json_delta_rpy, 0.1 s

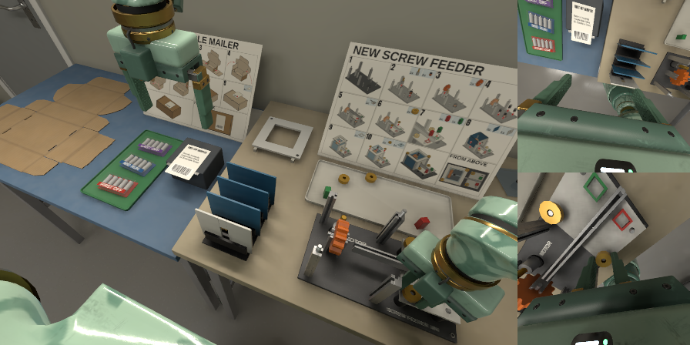R 350 -167 920, 0 0 -100, -52 -86 0, 27. L 393 293 1134, 0 0 -100, 0 -100 0, 110. Base. Camera 132 31 1383, 59 26 -76, 39 -92 0

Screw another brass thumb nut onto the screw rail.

{"right": {"position": {"x": 0.0, "y": -0.1, "z": 0.0}, "rotation": {"roll": 0.3, "pitch": 0.1, "yaw": -11.0}, "grip": 0.01}}
